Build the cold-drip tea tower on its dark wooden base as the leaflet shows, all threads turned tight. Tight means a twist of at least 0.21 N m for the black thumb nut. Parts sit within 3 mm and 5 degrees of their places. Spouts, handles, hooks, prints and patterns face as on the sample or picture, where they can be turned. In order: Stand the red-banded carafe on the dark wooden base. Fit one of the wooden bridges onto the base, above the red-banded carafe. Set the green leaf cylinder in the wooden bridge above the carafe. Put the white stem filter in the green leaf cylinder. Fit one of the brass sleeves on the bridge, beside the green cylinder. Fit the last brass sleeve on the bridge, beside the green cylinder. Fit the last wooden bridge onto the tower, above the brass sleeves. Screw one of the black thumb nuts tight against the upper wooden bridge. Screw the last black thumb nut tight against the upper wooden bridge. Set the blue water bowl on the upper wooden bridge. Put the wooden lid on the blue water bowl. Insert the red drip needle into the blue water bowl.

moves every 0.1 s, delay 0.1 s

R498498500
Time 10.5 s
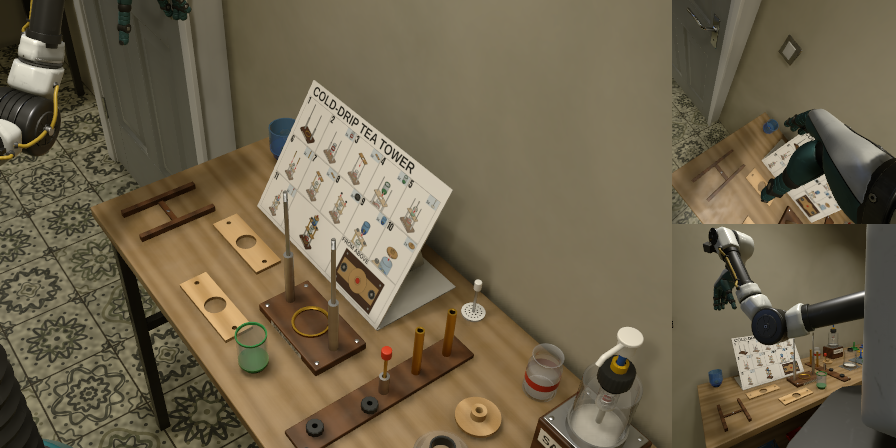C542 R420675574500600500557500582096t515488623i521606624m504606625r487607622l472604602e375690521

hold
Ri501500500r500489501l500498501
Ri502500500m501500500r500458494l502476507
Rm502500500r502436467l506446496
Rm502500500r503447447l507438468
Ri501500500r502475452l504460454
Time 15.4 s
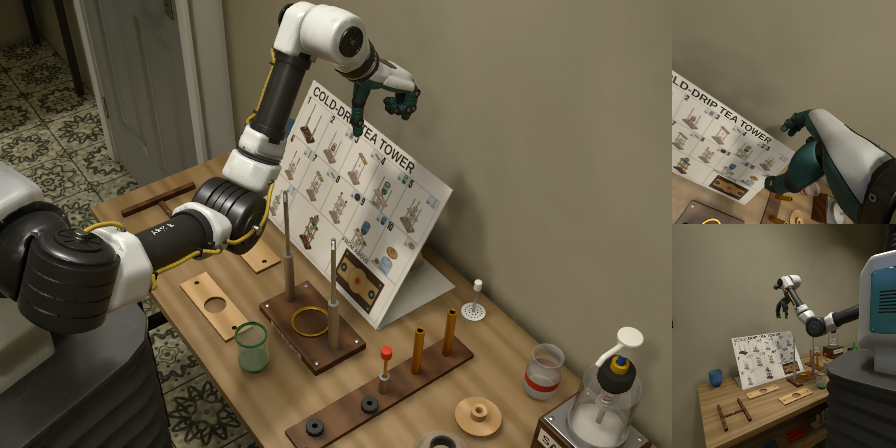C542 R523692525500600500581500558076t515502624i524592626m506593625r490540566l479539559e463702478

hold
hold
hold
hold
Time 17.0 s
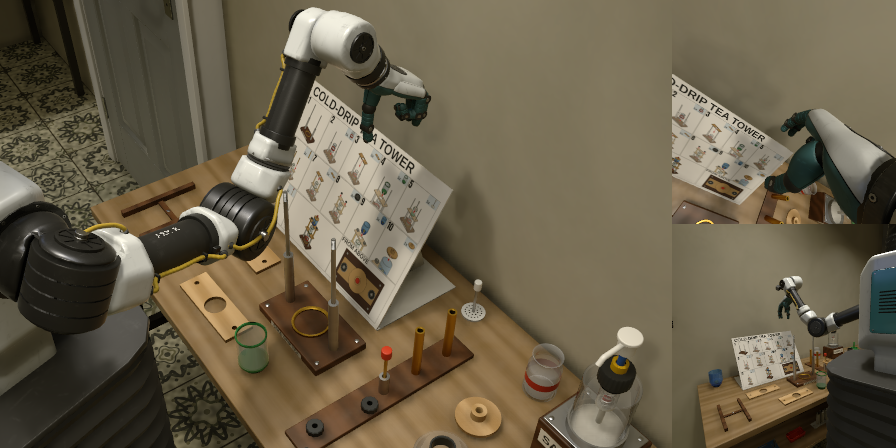C542 R528694521500600500582500557076t515502624i524592626m506593625r490540566l479539559e469705473

R539518464500503501500
R538519463500503501500
R536520464500504501500
R535522464500504501500
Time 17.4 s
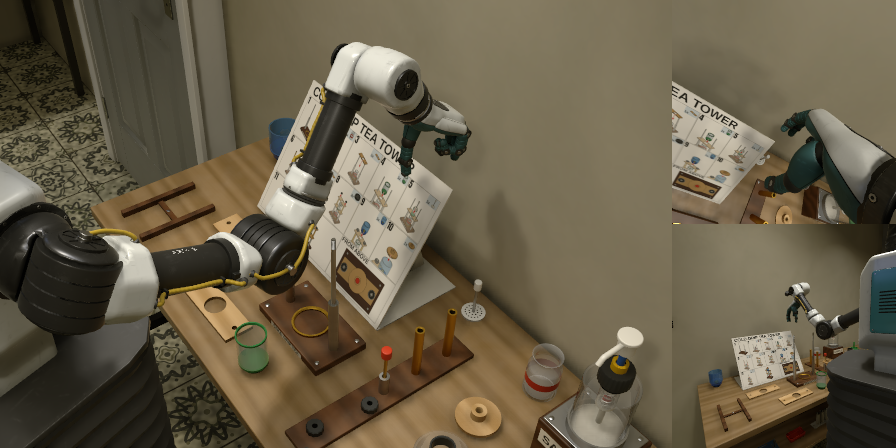C542 R545703507499600500585501553076t515502624i524592626m506593625r490540566l479539559e481710458

R533524465499504500500
R533526465499504499500
R533528466500505499500
R533528465500505499500
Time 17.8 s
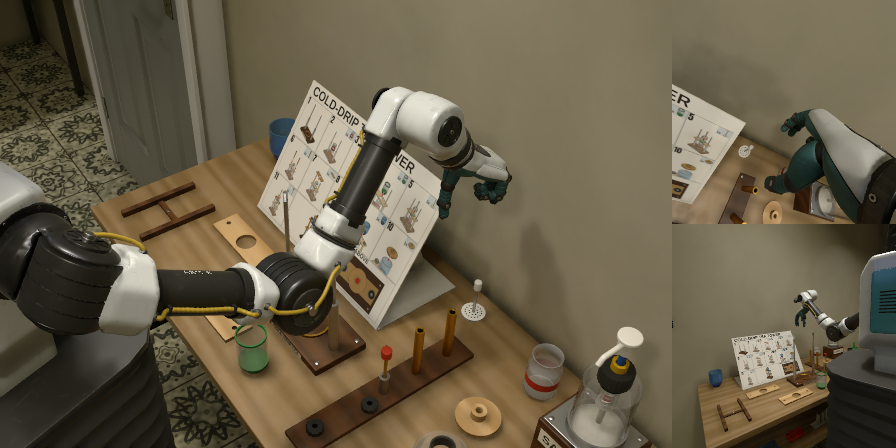C542 R561715491498600500588502547076t515502624i524592626m506593625r490540566l479539559e488714443

R531529465500505499500
R530529466499505499500
R530530466499505499500
R530531467500504499500
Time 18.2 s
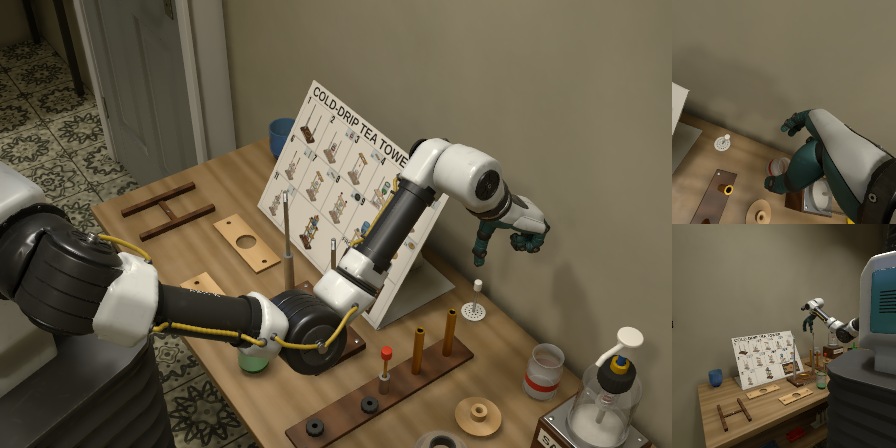C542 R573726478498600499591502542076t515502624i524592626m506593625r490540566l479539559e492716430

R530533468500504499500
R529533470500504499500
R525538475501504499500
R519540481501503498500
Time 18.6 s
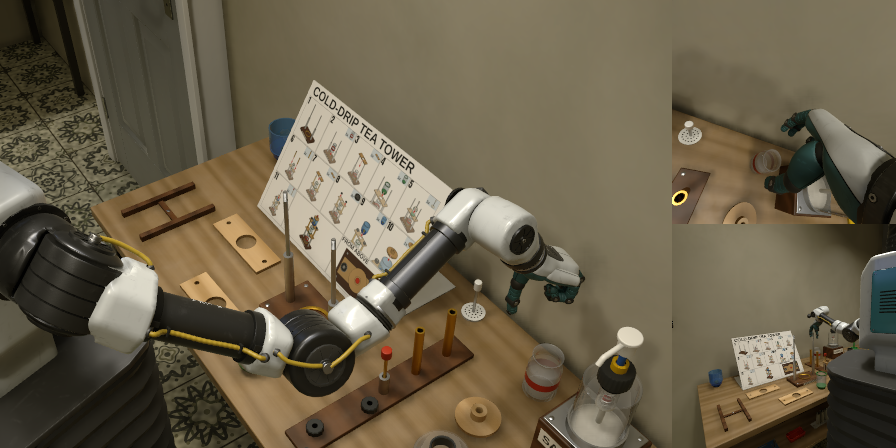C542 R587743464499600499593501536076t515502624i524592626m506593625r490540566l479539559e494715423

R509535491
R502526497
R498514500
R498504500
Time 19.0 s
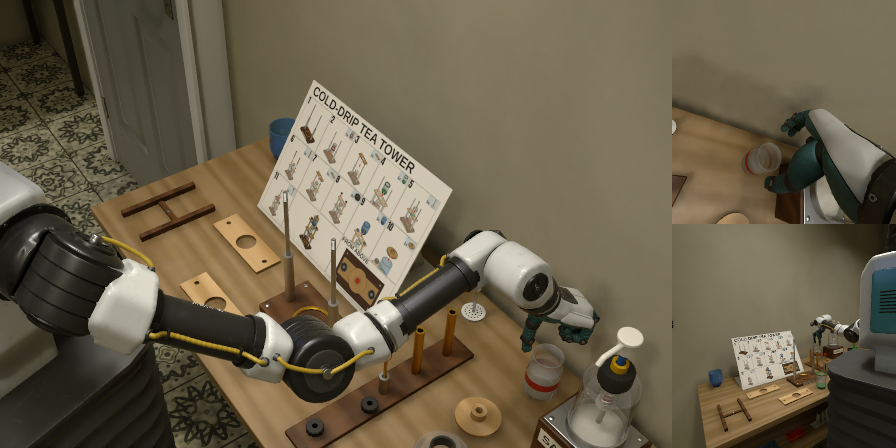C542 R590755462500600500594500535076t515502624i524592626m506593625r490540566l479539559e493716423

hold
hold
hold
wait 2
R499508499t500506500i500497500m500495500
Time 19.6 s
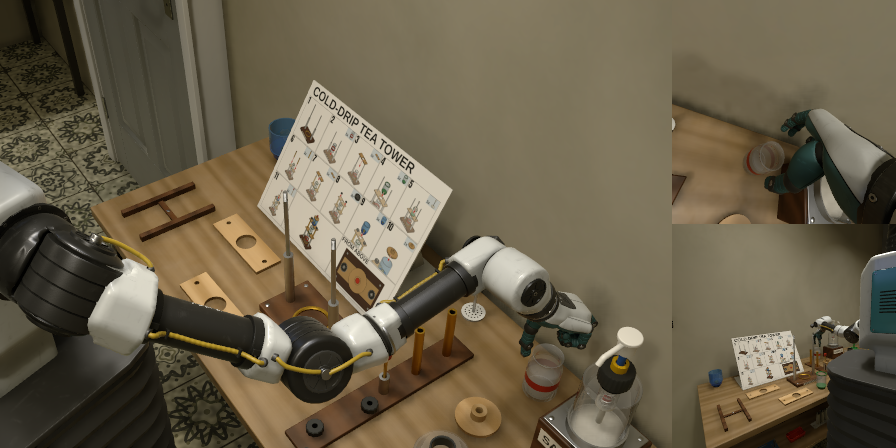C542 R590755462500600500594500535076t515502624i524592626m506593625r490540566l479539559e493716423

R500519499
R500524499t500505500i500496500m500495500
R499520500i500496500
R498511500500500500500t500503500i500499500
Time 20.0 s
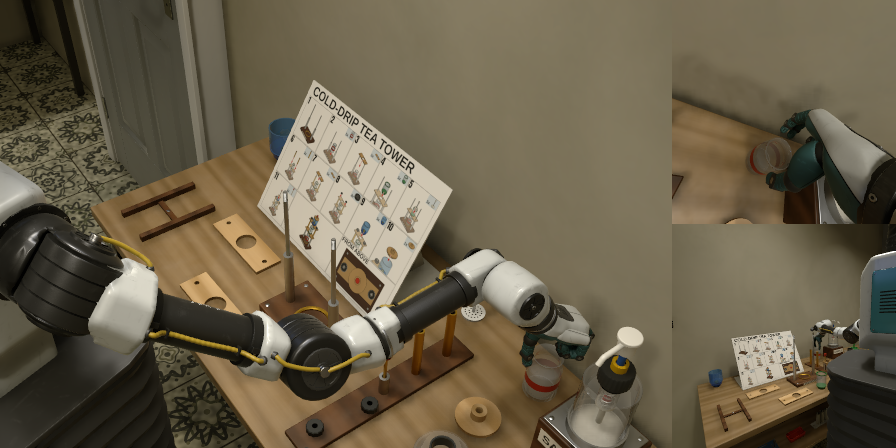C542 R591764462500600500594500535066t515507624i523588626m506587625r490540566l479539559e492717425

Rt500508500i500498500m500496500r500500498l500500499
R498498499t500499500m500499500r500500499l500500501
Rt500498500r500500501l500500501
Rt500505500i500496500m500494500r500500501l500500501
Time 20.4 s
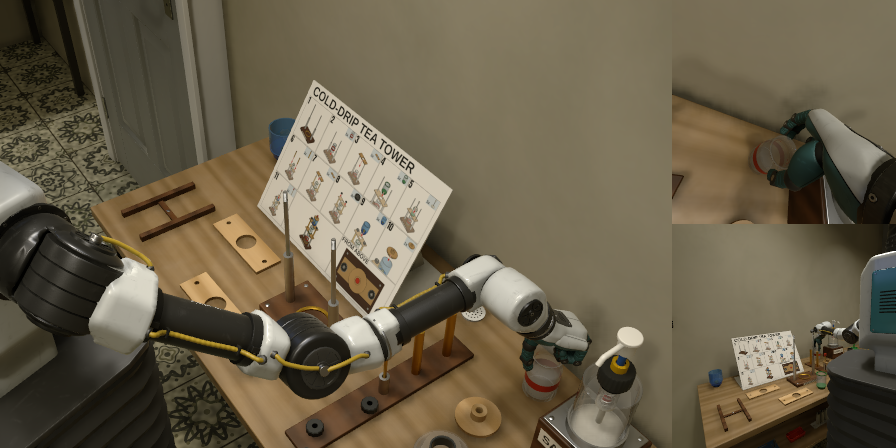C542 R590765462500600500594500535063t515509624i523586626m506586625r490540566l479539560e492717425

R499498500t500512500i500489500m500488500
R499499500i500489500m500488500
Rt500510500i500489500m500489500
Rt500497500m501500500
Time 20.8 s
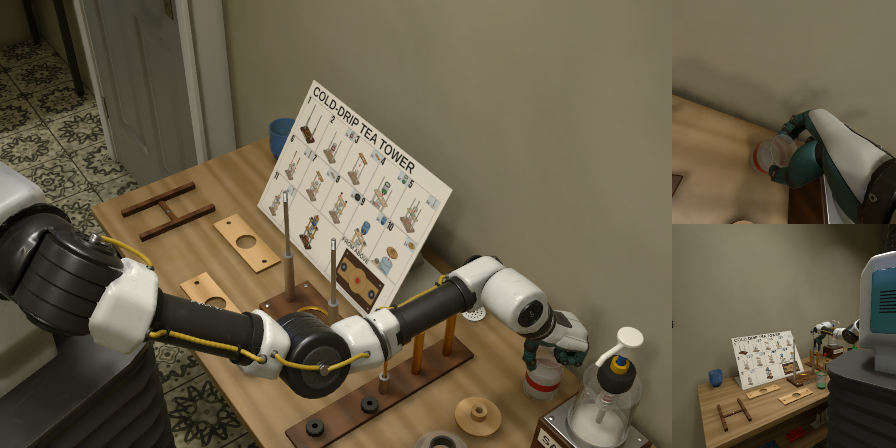C542 R591766462500600500594500535043t515518625i524576626m506575626r490540566l478539560e492717425

Rt500505499i500497499m500497499r500500499l500500499
Rt501514497i499495498m500494497r500500497l501500497
Rt502522495i499493498m500491497
R498497499i499492498m500491497r500500497
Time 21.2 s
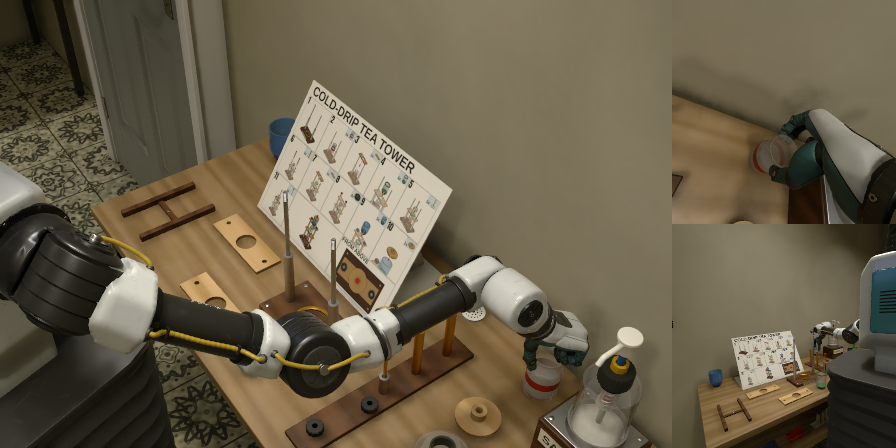C542 R591766462500600500594500535042t515519624i524575625m506575625r490540564l479539558e492717425

R498487499i499490499m500488497r500500497l501501497
R498474500t501519496
R497458500r500500497
R495448501500499500500i499490498r500500497l500500498
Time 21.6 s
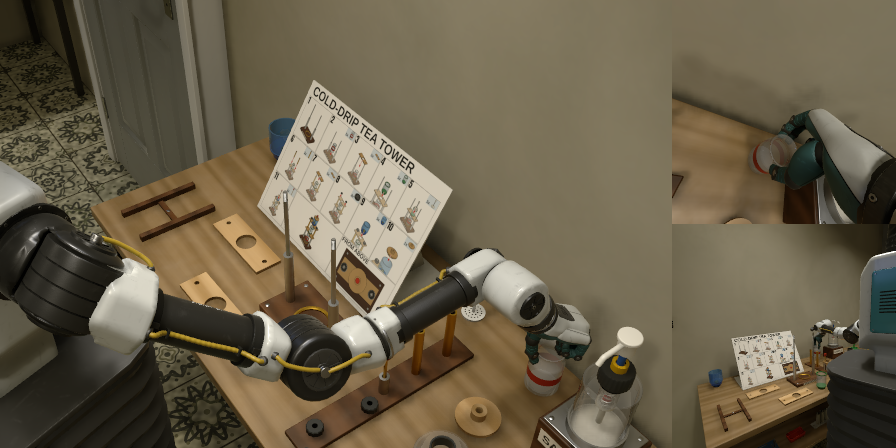C542 R590757462500600500594500535041t516519624i524575626m506575625r490540561l479540555e493716423

R492442503500498500500
R488441507500497500500r500501497l500500498
R485442508500496500500
R484444508500496500500
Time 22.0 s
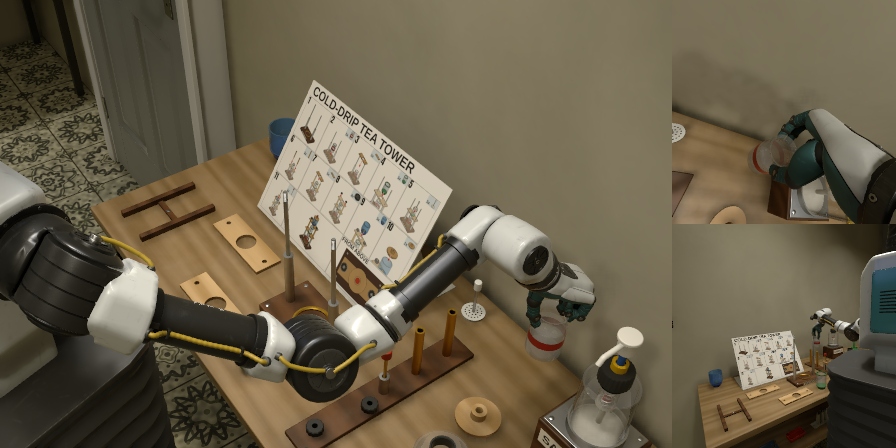C542 R587735464500600500592500538041t515519624i524575625m506574625r490541558l479540553e496713422

R486454507500496501500t501520496r500501499l500501499
R490467505
R494483502500499500500
R497493501r499501499l500501499
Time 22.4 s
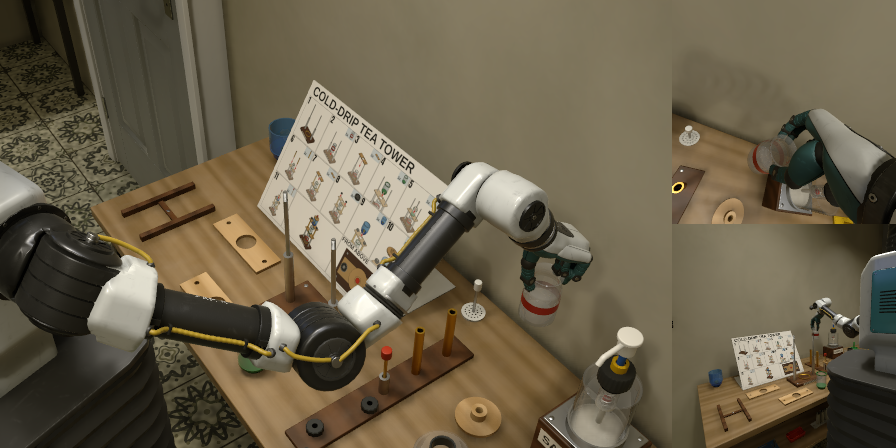C542 R583721466500600500591500542041t515519624i524574625m506574625r490542557l478541552e497709423

hold
hold
hold
B497505502
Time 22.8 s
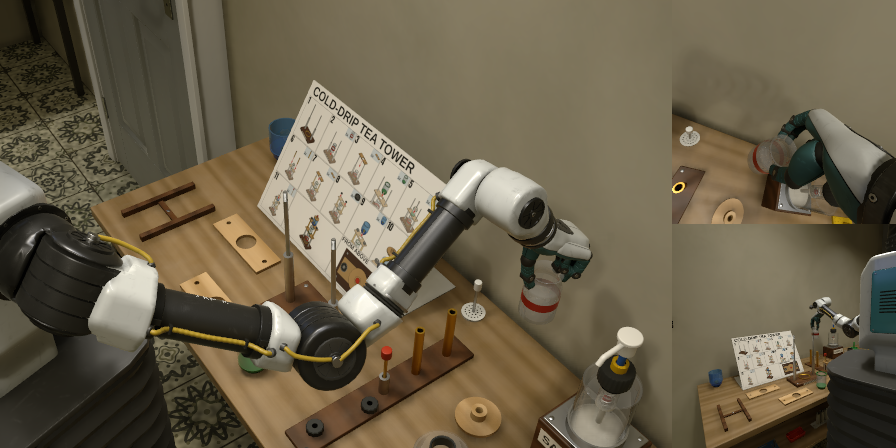C542 R583721466500600500591500542041t515519624i524574625m506574625r490542556l478542551e497710423

B491513506
B485524511
B479533515
B474541519
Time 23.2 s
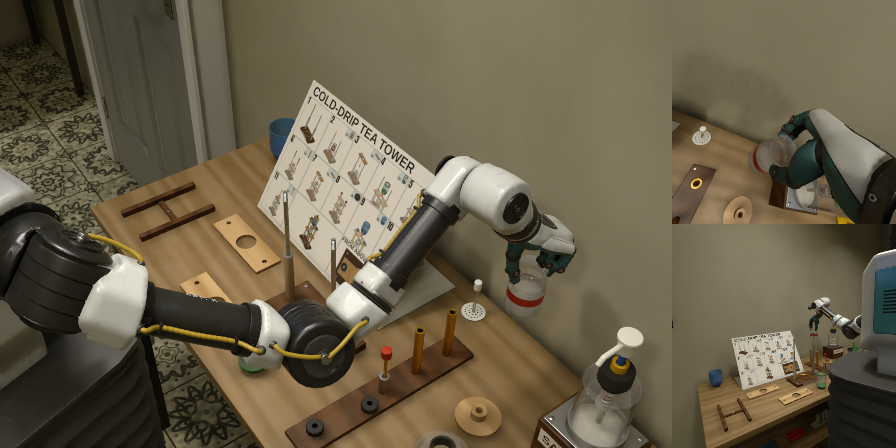C542 R570721474500600500589500545041t515519624i524574625m506574625r490542556l478542551e488710427

B470546521
B468550523
B467551523
B467550524
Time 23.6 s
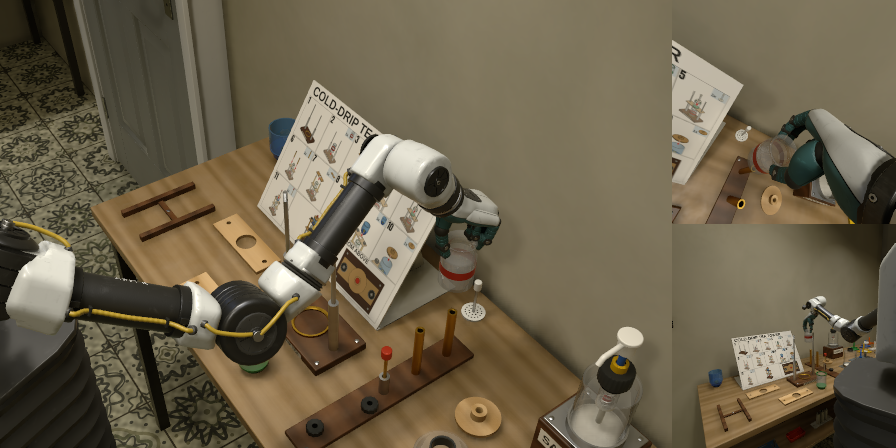C542 R545721486500600500587500550041t515519624i524574625m506574625r490542556l478542551e464710435

B469547522
B472543520
B477537517
B482529514
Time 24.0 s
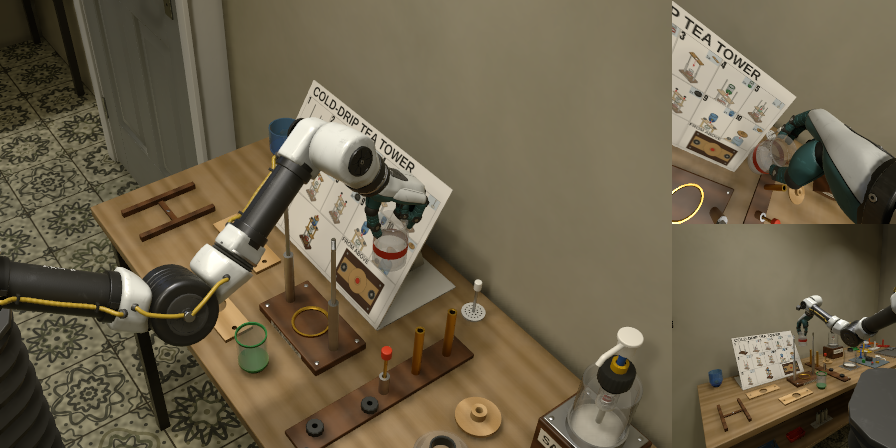C542 R521721497500600500584500555041t515519624i524574625m506574625r490542556l478542551e443709442

B488519509
B494509504
hold
hold
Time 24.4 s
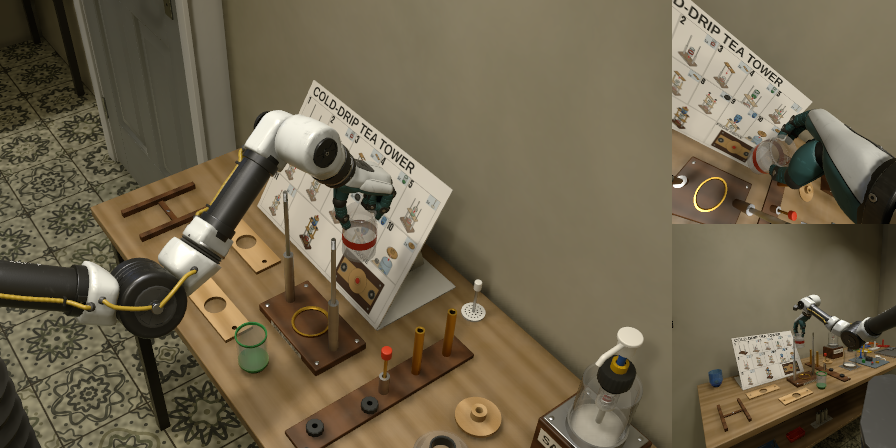C542 R514721499500600500583500556041t515519624i524574625m506574625r490542556l478542551e437709443

hold
hold
hold
Rt503520496r500501499
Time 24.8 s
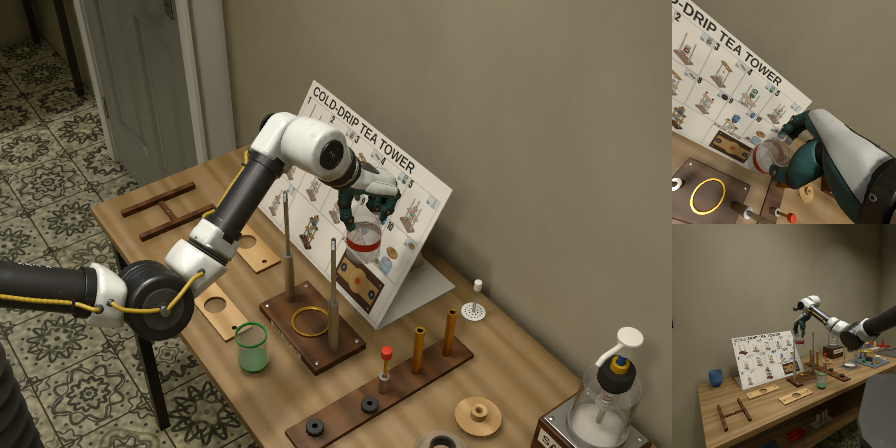C542 R514721500500600500583500556041t515519624i524574625m506574625r490542556l478542551e437710443

hold
hold
hold
hold
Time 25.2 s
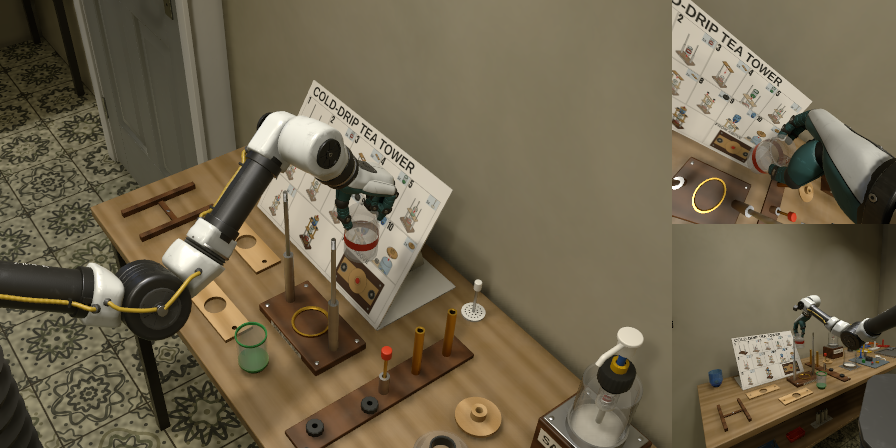C542 R514721499500600500583500556041t517519624i524574625m506574625r490543556l478542551e437710443

hold
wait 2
Rt500520496
hold
hold
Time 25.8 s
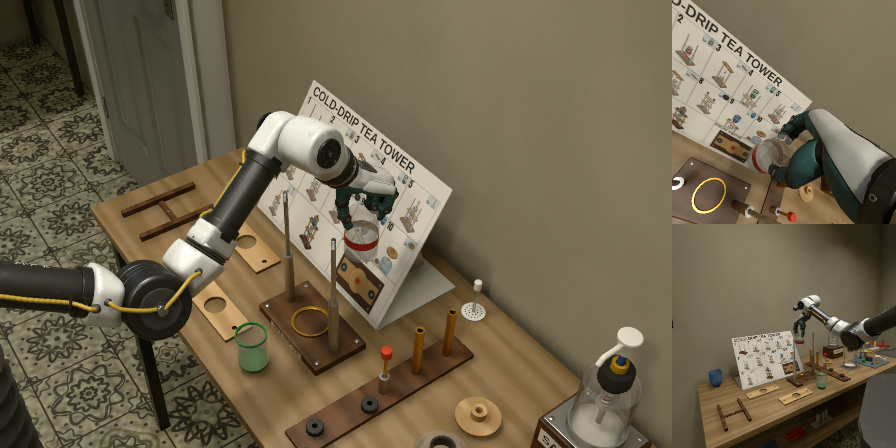C542 R514721499500600500583500556041t516519624i524574625m506574625r490543556l478542551e437710443

R489506500499500500500
R478515501
R466526502498501499500
R460530501498501498500
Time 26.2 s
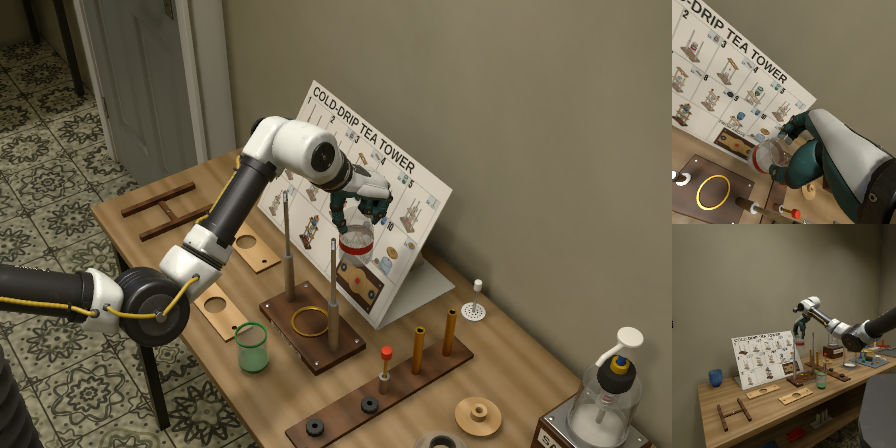C542 R509726500500600499583500556041t516519624i524574625m506574625r490543556l478542551e434716440

R458536498
R462537494500499499500
R475541489501498500500
R486543486502498502500
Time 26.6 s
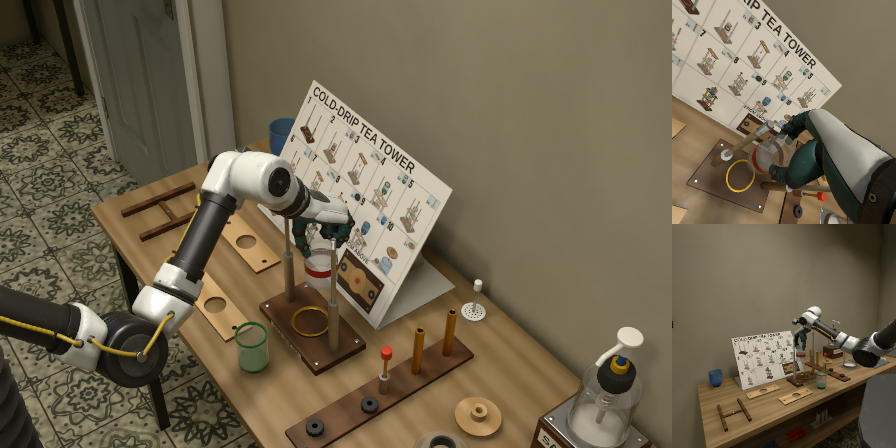C542 R494741498503600497583499556041t516519624i524574625m506574625r490543556l478542551e425729428

R496536487
R499526492502499502500
R500512497
R499503499
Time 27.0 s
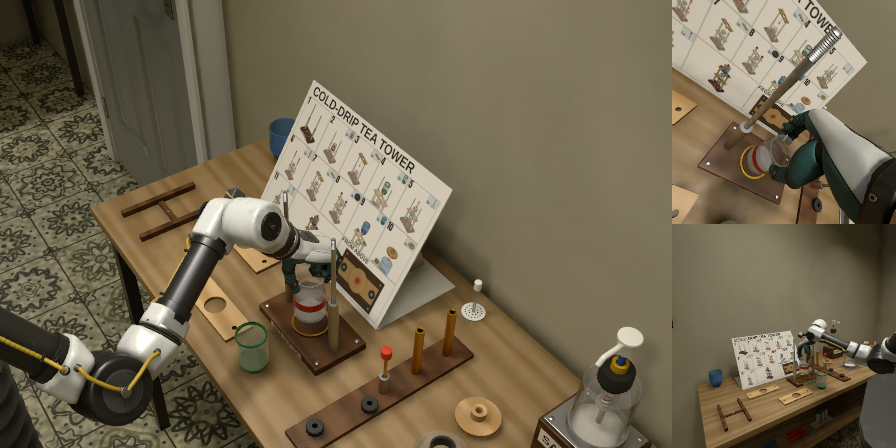C542 R492756494500600500582500557041t516519624i524574625m506574625r490543556l478542551e423731421

hold
hold
hold
hold
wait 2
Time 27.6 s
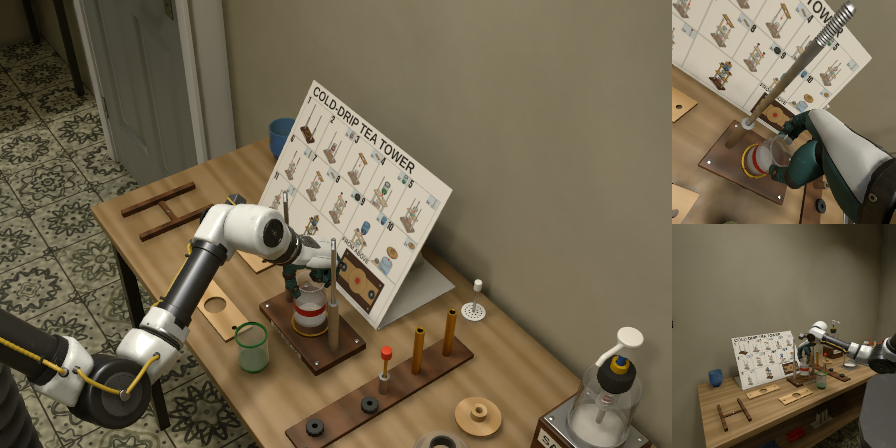C542 R492756494500600500582500558041t516519624i524574625m506574625r490543556l478542551e423731420

R499499500499500499500
R499501501499500498500
R498505501
R498507500500500499500
R498507500
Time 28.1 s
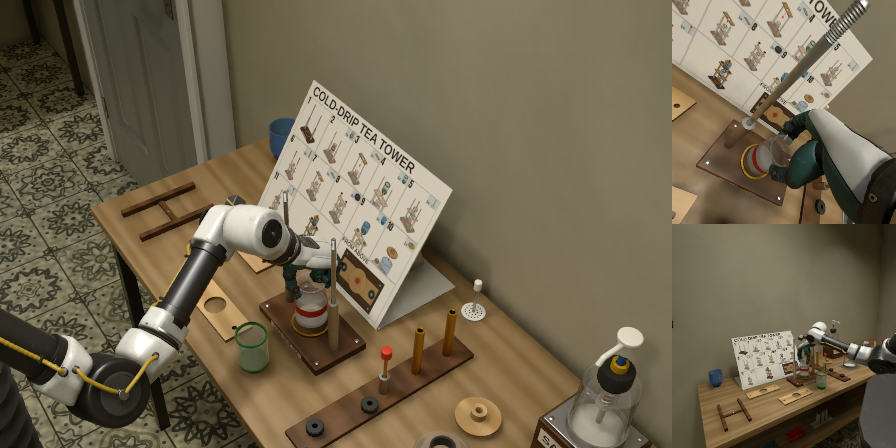C542 R492758494502600499582499558041t516519624i524574625m506574625r490543556l478542551e422732421

R499504500
R499503500
R499501499
hold
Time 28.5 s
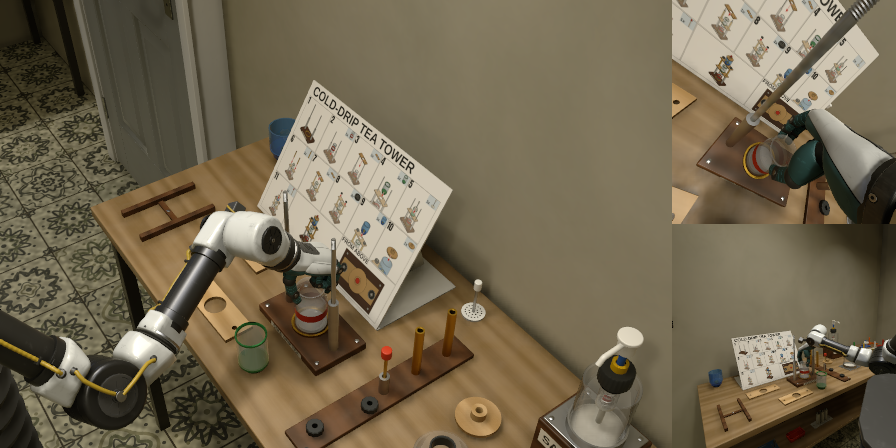C542 R492761494502600499582499558041t516519624i524574625m506574625r490543556l478542551e421733421

R499498500
hold
hold
R499499500
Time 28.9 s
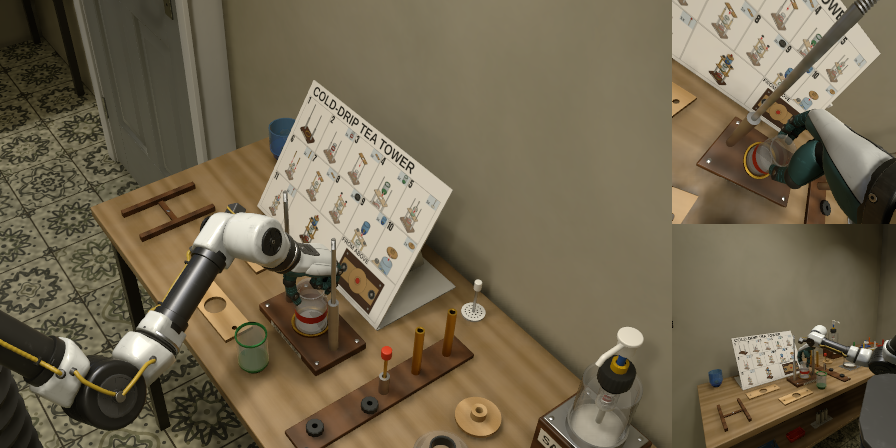C542 R492761495502600499582499558040t516519624i524574625m506574625r490543556l478542551e421733421

hold
R498500500
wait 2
R499499499t501515497i499494499m500492497
Rt500505499i500498499m500497499
R499498500t500499500i500501500m500501500
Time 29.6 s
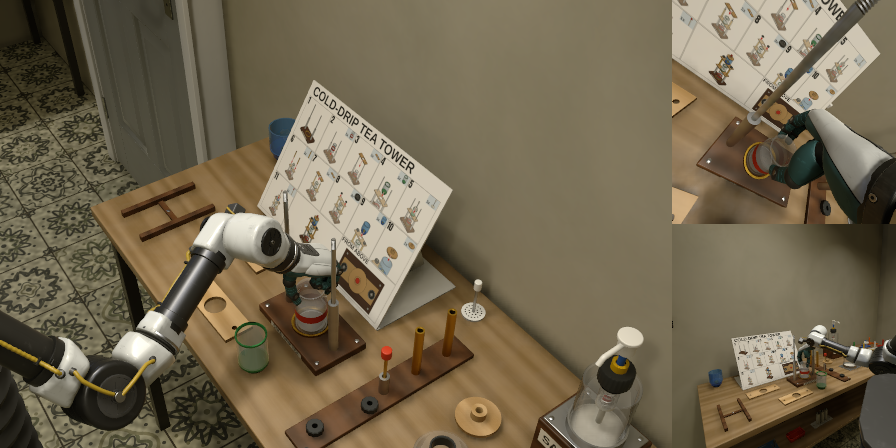C542 R492761494502600499582499558042t516518624i524575625m506575625r490543556l478542551e421733421

R499497500t500497500i500503500m500503500
R499496500t500495500i500505500m500505500
R499493500t500483500i500517500m500518500r500498504l501498502
R498484500t500485500i500514500m500515500r500499503l501497503
R498473500t500490500m500510500r500498507l500499504
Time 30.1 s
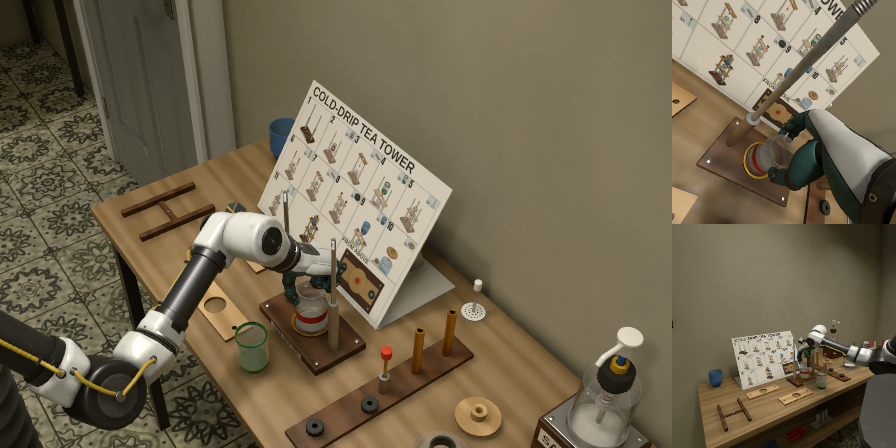C542 R492760494502600499582499558063t515508625i524586626m506586626r490542557l478541552e422733421

R498463502r500499504l500499503
R497456506
R494450512499500500500r500500502l500500502
R489448519498500501500r500500502l501500502
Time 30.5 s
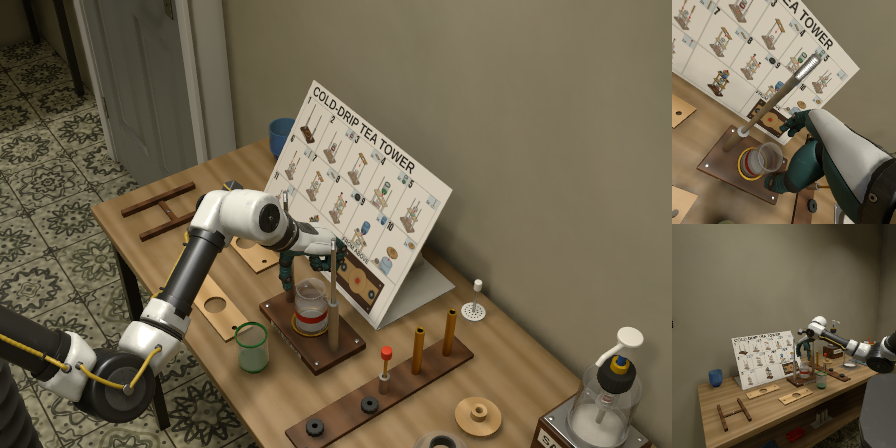C542 R492745496502600499582499557075t515502624i524591625m506591625r490540562l478539556e426728426

R485449525499499502500r500500502
R482453529499498502500r500500502l501500502
R482463533r500500502
R481474538500498501500r500500502l500500502
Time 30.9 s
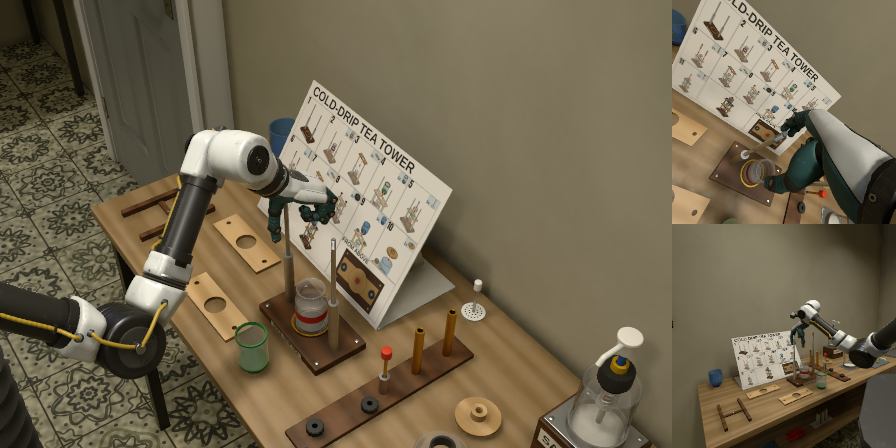C542 R486725506500600498581501559075t515502624i524591625m506591625r490540565l479539558e425724447

R481493542
R481510543
R479526541
R477534537501500499500
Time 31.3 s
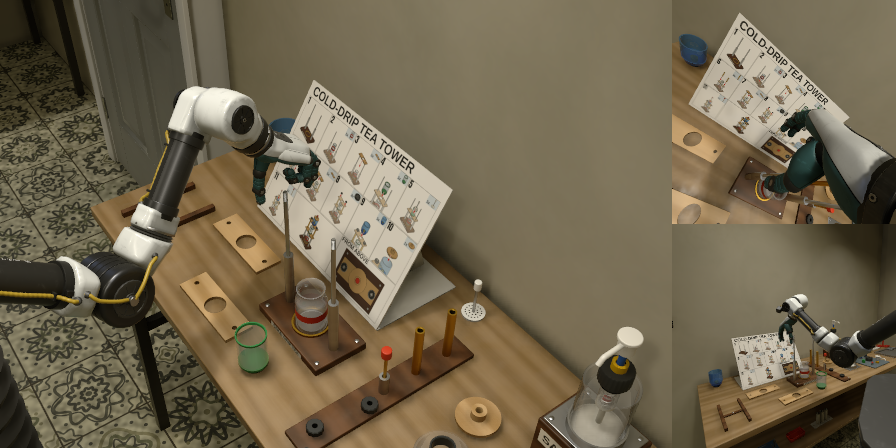C542 R478726526499600498580502560075t515502624i524591625m506591625r490540566l479539559e414722464

R476540532
R477542529501500499500
R477543528501500499500
R477544528502500499500
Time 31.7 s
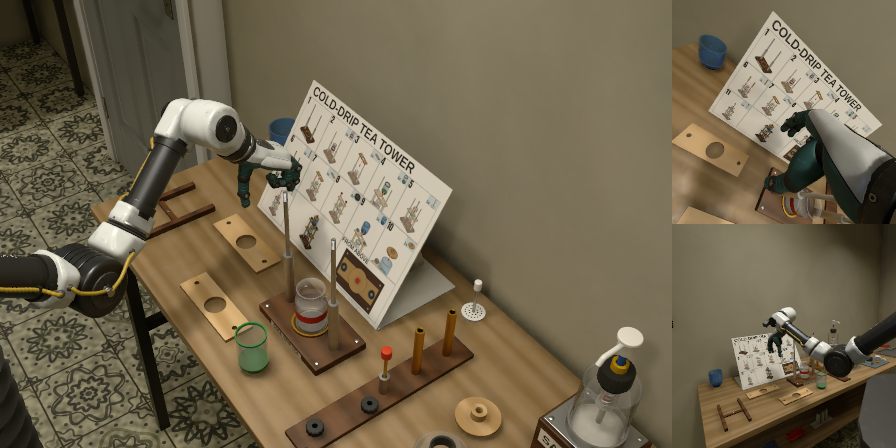C542 R470742537500600498580501560075t515502624i524591625m506591625r490540566l479539559e402727469

R478544526
R478545524501501499500
R481546519501501499500
R484547514
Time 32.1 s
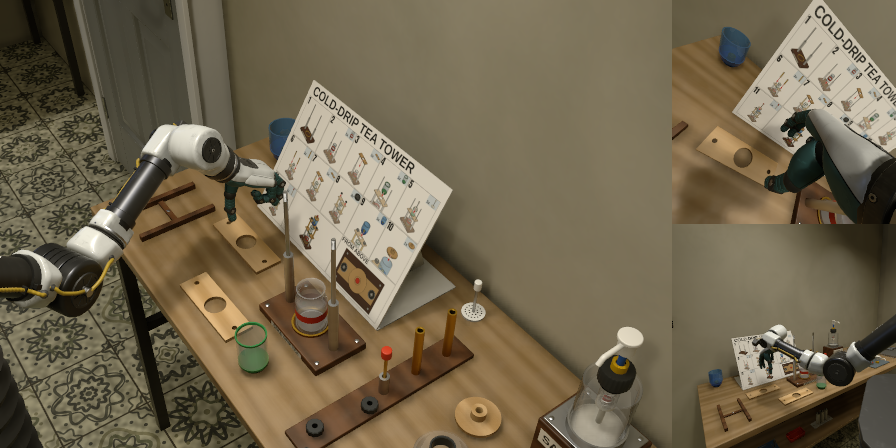C542 R461761548501600500580500559075t515502624i524591625m506591625r490540566l479539560e393729471

R490539507
R495528502
R498513500
hold
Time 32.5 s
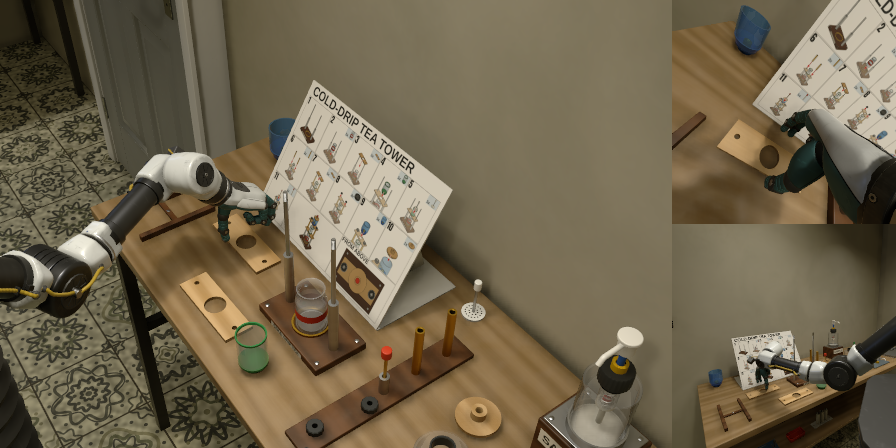C542 R458776551501600500581499559075t515502624i524591625m506591625r490540566l479539560e391730471

hold
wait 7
R500498500
hold
hold
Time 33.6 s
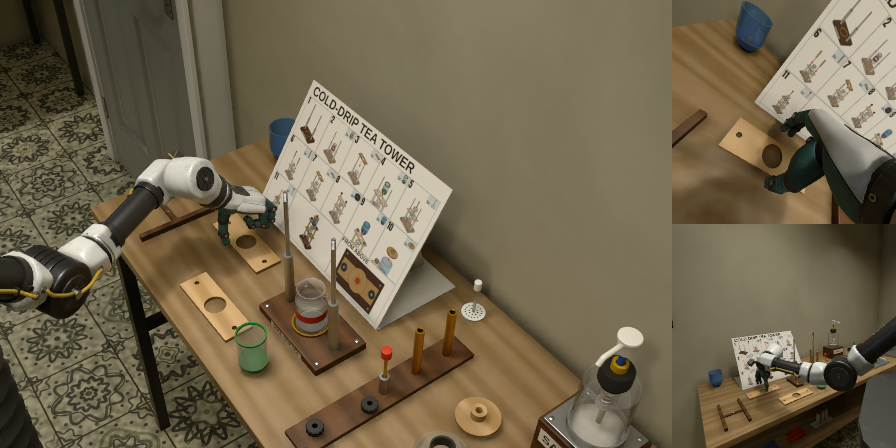C542 R458776551501600500581499559075t515502624i524591625m506591625r490540566l479539560e391730471

R499498499
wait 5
R498504499t500503500i499498500m500499500
R498509499t500510501i499494501m500495500r500500498l500500499
R497512499t500504500i500497500m500498499r500500499l501500500
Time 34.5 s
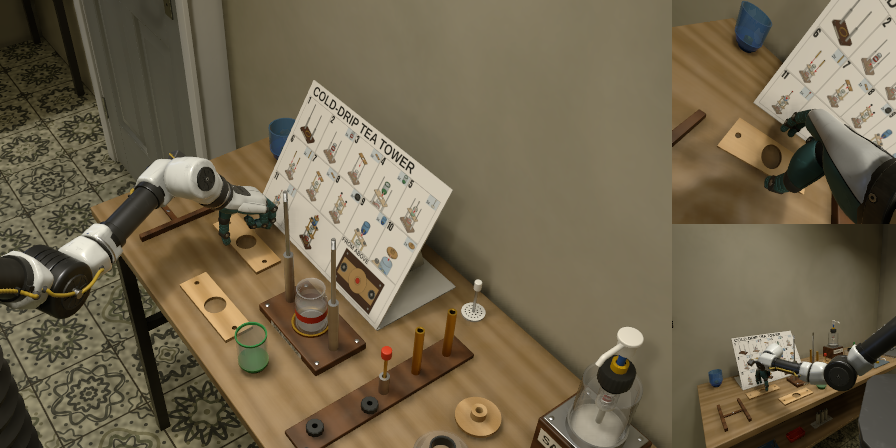C542 R458778551501600500581499559073t515503624i524591625m506591625r490540566l479539559e391730471

R498511499501500499500t500511500i500494500m500494499r500500498l501500498
R498511499t500501500i500499500m500498500r500500501l501500500
R499509500t500497500i500501500m500500501l500500501
R499505500t500494500
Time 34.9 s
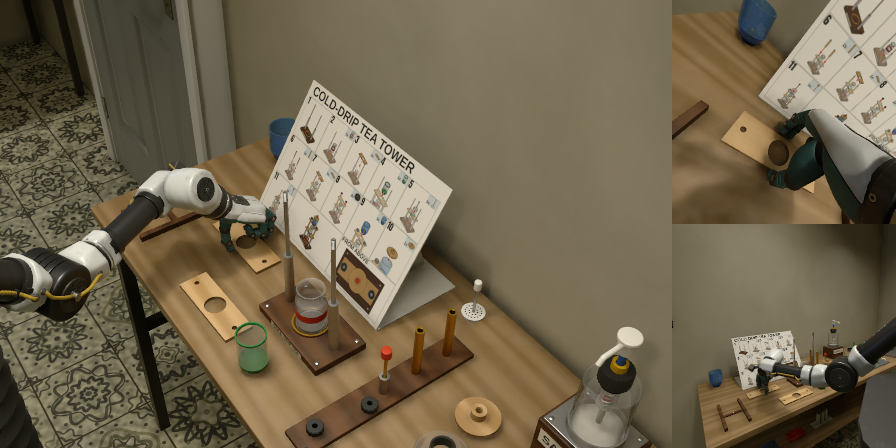C542 R458782551502600501581498559060t515510625i523586626m506586625r490540565l479539558e391731470

Rt500495500
R498506498t500495500
Rt500494500
hold
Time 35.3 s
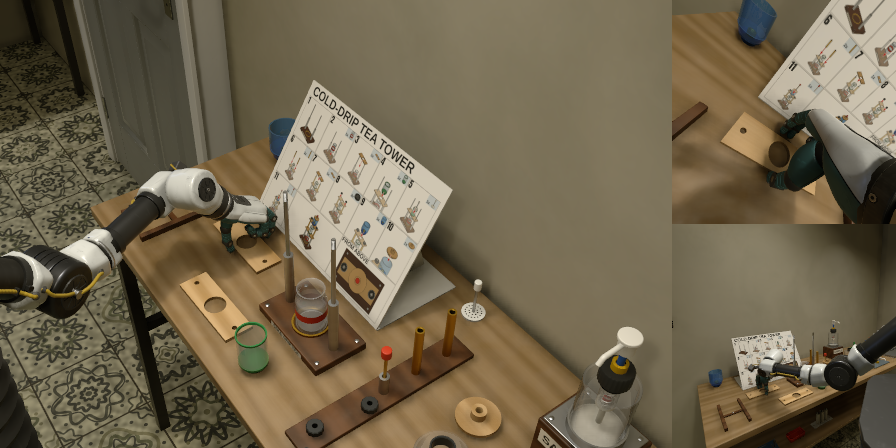C542 R458782551501600501580498559065t515508625i524588625m506587626r490540566l479539560e392730471

hold
Rt500502500i500495500m500495500
Rt500503500
Rm500495500
Rt500504500i500495500m500495500
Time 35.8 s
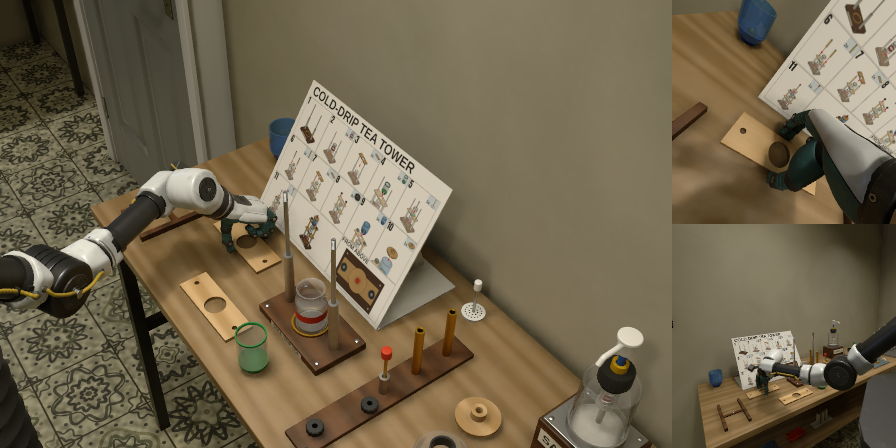C542 R458782551501600501581499559060t515509624i524583625m506583626r490540566l479539560e392730471

Rt500504500i500495500m500495500
R498505498t500504500i500495500m500494500
Rt501500500i500500499m500494500
Rt500504500i500499500m500498499
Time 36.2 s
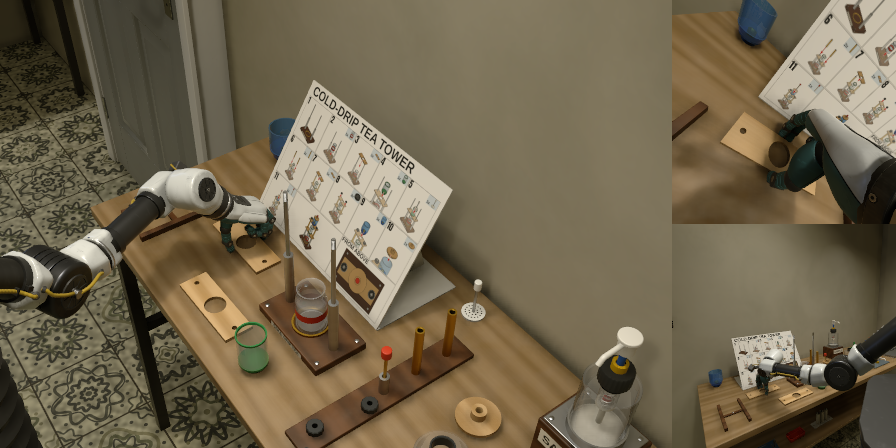C542 R458782551501600501580498559056t515508624i524580625m506579626r490540566l479539560e391730471

Rt501509500i500497500m500497499r500500498l500500498
Rt501514499i500494500m500496498r500500497l501500497
Ri500495500
Rt501514499i499494499m500494499r500500497l501501497
Rr500500497
